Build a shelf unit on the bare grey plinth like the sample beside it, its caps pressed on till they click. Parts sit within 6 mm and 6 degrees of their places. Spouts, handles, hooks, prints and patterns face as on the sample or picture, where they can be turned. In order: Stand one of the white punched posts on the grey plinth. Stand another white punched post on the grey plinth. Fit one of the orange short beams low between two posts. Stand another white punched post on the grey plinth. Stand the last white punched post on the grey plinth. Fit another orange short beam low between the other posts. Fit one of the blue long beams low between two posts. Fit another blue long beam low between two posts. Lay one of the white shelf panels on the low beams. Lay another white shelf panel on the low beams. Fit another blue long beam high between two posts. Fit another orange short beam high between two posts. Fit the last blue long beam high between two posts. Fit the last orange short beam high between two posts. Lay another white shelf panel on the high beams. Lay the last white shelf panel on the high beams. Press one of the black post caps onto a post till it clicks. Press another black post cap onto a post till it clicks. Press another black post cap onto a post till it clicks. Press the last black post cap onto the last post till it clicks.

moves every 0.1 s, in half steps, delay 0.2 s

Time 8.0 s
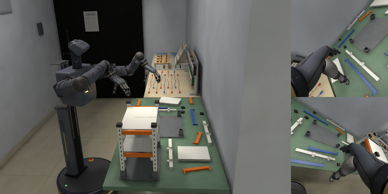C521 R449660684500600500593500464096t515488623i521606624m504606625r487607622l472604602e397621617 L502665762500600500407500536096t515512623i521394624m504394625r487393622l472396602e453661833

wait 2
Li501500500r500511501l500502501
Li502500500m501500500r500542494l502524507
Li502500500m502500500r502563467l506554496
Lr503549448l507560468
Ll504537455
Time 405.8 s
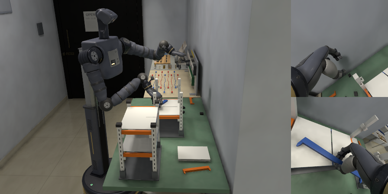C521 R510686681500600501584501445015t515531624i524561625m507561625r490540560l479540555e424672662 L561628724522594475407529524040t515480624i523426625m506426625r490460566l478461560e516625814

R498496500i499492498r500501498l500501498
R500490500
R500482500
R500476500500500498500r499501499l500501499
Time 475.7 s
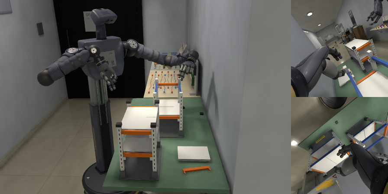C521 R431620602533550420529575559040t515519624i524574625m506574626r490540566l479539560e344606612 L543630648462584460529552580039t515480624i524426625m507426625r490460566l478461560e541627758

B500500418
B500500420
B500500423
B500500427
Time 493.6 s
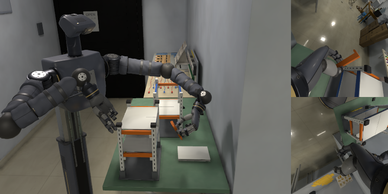C521 R460620479558551436507575566040t515519624i524574625m506574626r490540566l479539560e371606460 L529654538408537491472451582015t514469624i523439625m506438625r489458556l478458551e526607628

L462418488526496526500
L462416488528496526500
L462416488528498526500
L464422488530498524500e501476482
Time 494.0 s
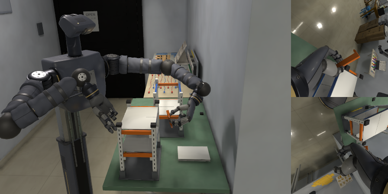C521 R460620479558551436507575566040t515519624i524574625m506574626r490540566l479539560e371606460 L521636535402519494482431570015t514469624i523439625m506438625r489458556l478458551e527601627

L468432491529498520500e501480482
L477446494527498518500
L483462495525498516500
Re498500500 L489478498522498513500e499500484
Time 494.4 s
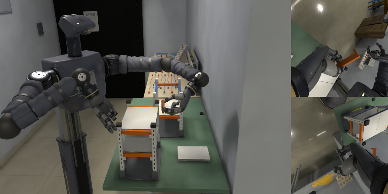C521 R460620478558551436507575566040t515519624i524574625m506574626r490540566l479539560e371607460 L514620533400505495493415552015t514469624i523439625m506438625r489458556l478458551e527596623

L496490499515498508500e498510490
L500498500509500505500
hold
hold
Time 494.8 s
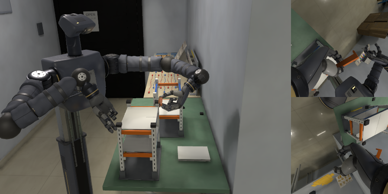C521 R460620479558551436508575566040t515519624i524574625m506574626r490540566l479539560e371606460 L513617533400500494498409541015t514469624i523439625m506438625r489458556l478458551e527596620

hold
B500500502
B501500508
B502500517
B504500526
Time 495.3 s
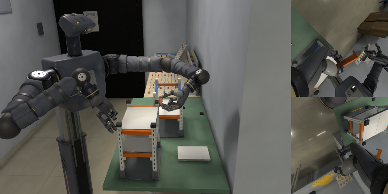C521 R460620479558551436507575566040t515519624i524574625m506574626r490540566l479539560e372606460 L513617533400499494498409541015t514469624i523439625m506438625r489458556l478458551e527596621

R505500503 L503502504 B505500535
B506500543
L503500504500498500500 B506500550
B507500556
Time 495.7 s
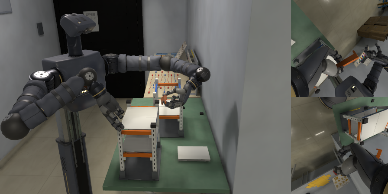C521 R472620484564551442502575567040t515519624i524574625m506574626r490540566l479539560e387606457 L519617543401499485494409541015t514469624i523439625m506438625r489458556l478458551e525596633

B508501562
B509501568
R502500502 B510501573
B511501576
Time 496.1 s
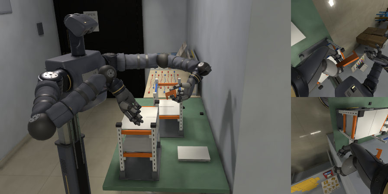C521 R492620497573551454490575566040t515519624i524574625m506574626r490540566l479539560e416606456 L529617564406500467487409539015t514469624i523439625m506438625r489458556l478458551e518596655

L501500504 B511501579
B511501581
B511501582
B511501582
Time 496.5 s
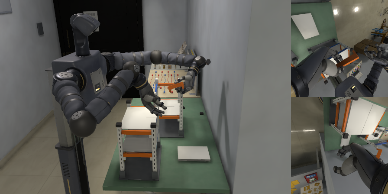C521 R517620520581551472475575562040t515519624i524574625m506574626r490540566l479539560e452606463 L537617594416499446478409535015t514469624i523439625m506438625r489458556l478458551e505596680

B511501581
B511501580
B510501577
B509501573
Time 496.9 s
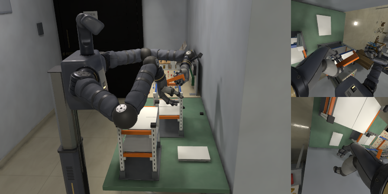C521 R536620550586551493460575554040t515519624i524574625m506574626r490540566l479539560e487606478 L537617626432499427470409529015t514469624i523439625m506438625r489458556l478458551e485596702

B509501568
B509501562
Lt500486496i499509497r500499500 B508501556
L501500496 B506501550
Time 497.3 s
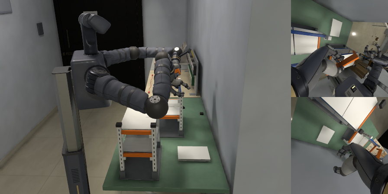C521 R546620583585551513449575543040t515519624i524574625m506574626r490540566l479539560e513606498 L529617657451499413464409521015t514469624i523439625m506438625r489458556l478458551e464596716

B505501543
R497498496 B505501535
B504500526
Lt502485495i499507497 B502500517
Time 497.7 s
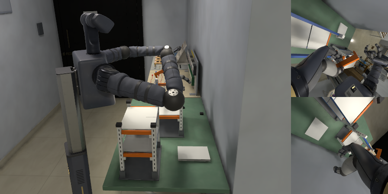C521 R548620600583551524444575536040t515519624i524574625m506574626r490540566l479539560e527606513 L523617671462499408462409516015t513469624i524440625m506438625r490457556l478458551e449596723

R501500496 L503498495 B501500509
L501498496 B500500509
B500500521
R498500500 B500500537
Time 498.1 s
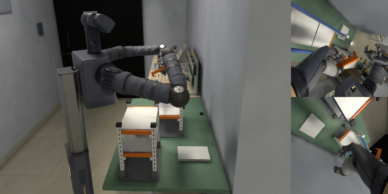C521 R549620606582551528442575533040t515519624i524574625m506574626r490540566l479539560e530606517 L520617676466499406461409514015t513469624i524440625m506438625r490457556l478458551e445596724

R497500507 L495500507 B500500544
Lt503485496 B500500537
B500500520
R501500494 L503498491
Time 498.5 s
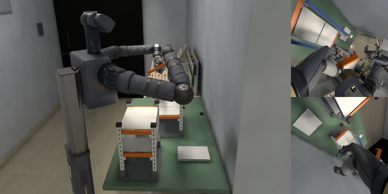C521 R546620622578551537439575526040t515519624i524574625m506574626r490540566l479539560e538606531 L509617688477499403460409510015t513469624i524439625m506438625r490457556l478458551e430596727

L506498487
L505498491500502500500
hold
hold
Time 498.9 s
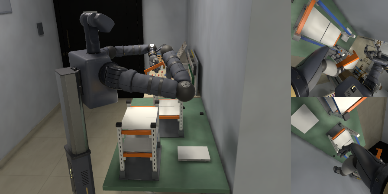C521 R546620622578551537439575526040t515519624i524574625m506574626r490540566l479539560e538606532 L509617688478500402460409509015t514469624i524439625m506439625r490457556l478458551e429596727

R497498505
L500500500
hold
hold
